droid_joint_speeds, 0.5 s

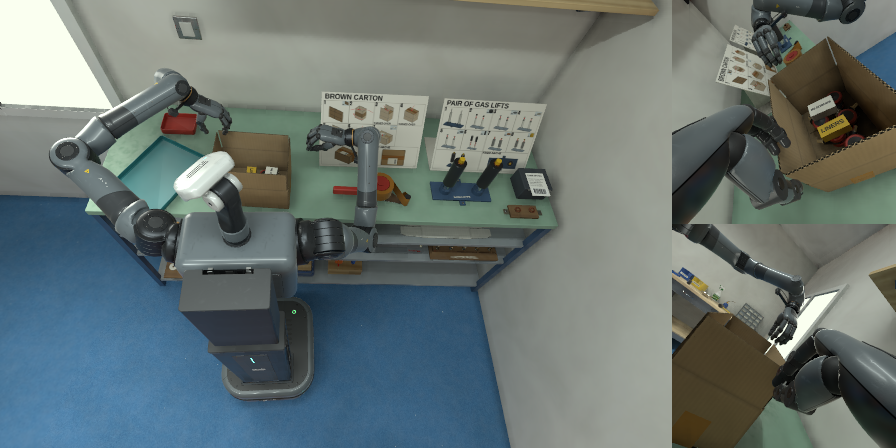R joints 18 30 17 109 104 -90 -47, 524 -194 1027, 13 63 -76, 14 75 65, 0, tips 17 41 123, 24 52 124, 6 50 124, -13 51 121. L joints 87 73 -71 100 125 -67 -39, 569 144 1060, -1 4 -100, -13 99 4, 44, tips 17 -17 123, 26 -77 124, 6 -77 124, -15 -77 121. Torso joints 621. Base. Camera -379 -156 2044, 49 -10 -86, -5 -100 8

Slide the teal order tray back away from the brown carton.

[0.00, 0.00, 0.00, 0.00, 0.00, 0.00, 0.00, 1.00, 0.000, 0.000, 0.000, 0.000, 0.000, 0.000, 0.000, 0.000, 0.000, 0.000, 0.000, 0.000, -0.07, 0.16, -0.10, 0.01, -0.26, 0.30, 0.47, 0.54, 0.000, 0.000, 0.000, 0.000, 0.000, 0.000, 0.000, 0.000, 0.000, 0.000, 0.000, 0.000, 0.000, 0.000, 0.000, 0.000]
